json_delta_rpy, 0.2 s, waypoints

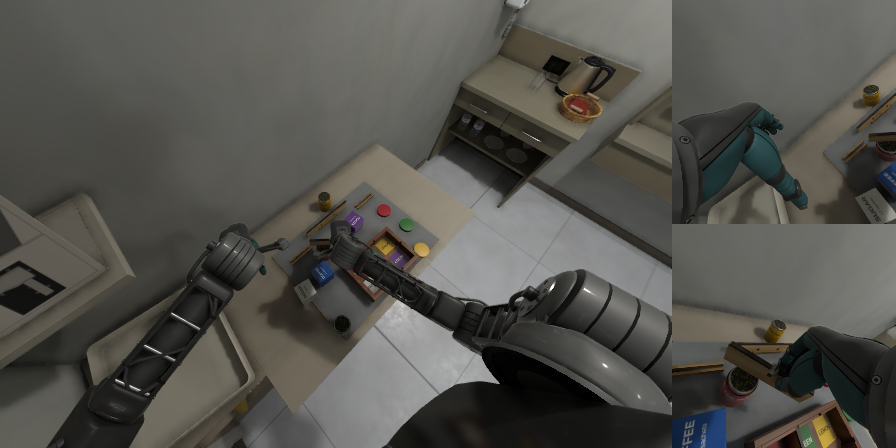R 463 -289 150, 8 -3 -100, 76 -65 8, 2, tips 15 39 124, 24 56 125, 6 56 125, -10 43 56. L 517 -50 357, 0 0 -100, -98 18 0, 96, tips 15 12 123, 21 -106 124, 4 -106 125, -13 -107 122. Base. Camera 207 -45 927, 34 -33 -88, -69 -72 0

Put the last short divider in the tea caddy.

{"right": {"position": {"x": -30.0, "y": -22.9, "z": -4.0}, "rotation": {"roll": 0.0, "pitch": 0.0, "yaw": -9.5}, "grip": 0.00, "thumb": {"thumb_x": 2.1, "thumb_y": 14.8, "thumb_z": -5.7}, "index": {"index_x": -1.0, "index_y": -6.8, "index_z": -3.2}, "middle": {"middle_x": -0.4, "middle_y": -6.6, "middle_z": -3.4}, "ring": {"ring_x": 0.0, "ring_y": 0.0, "ring_z": -0.1}}, "left": {"position": {"x": -0.1, "y": 0.0, "z": 0.1}}, "base": {"forward": -0.2, "left": 0.0, "turn_left": 0.0}}
